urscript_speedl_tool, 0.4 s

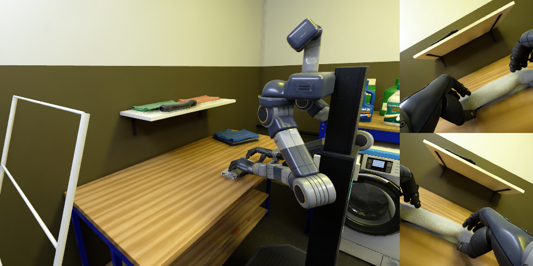R 290 515 1159, -62 76 21, -57 -62 53, 39, tips 16 21 126, 22 74 129, 3 75 128, -14 77 125, -31 77 112. L 192 518 1036, -34 76 56, 64 62 -45, 39, tips 15 -20 126, 22 -71 129, 4 -77 128, -15 -77 125, -32 -78 111. Base. Camera 1354, -1 28 96, 100 3 0

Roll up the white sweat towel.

speedl(in_tool([0.011, -0.019, -0.041, 0.32, 0.00, -0.01]), a=5) # right
rq_move(24) # right
set_thumb([0.002, -0.008, -0.001]) # right
set_index([-0.001, 0.012, -0.006]) # right
set_middle([0.001, 0.014, -0.004]) # right
set_ring([0.003, 0.013, -0.003]) # right
set_little([0.005, 0.016, -0.009]) # right
speedl(in_tool([0.011, 0.020, -0.040, -0.30, 0.01, 0.00]), a=5) # left
rq_move(19) # left
set_thumb([-0.001, 0.013, 0.000]) # left
set_index([-0.004, -0.011, -0.003]) # left
set_middle([0.000, -0.016, -0.002]) # left
set_ring([0.004, -0.010, -0.004]) # left
set_little([0.004, -0.009, -0.004]) # left
set_base([0.000, 0.000, 0.000])
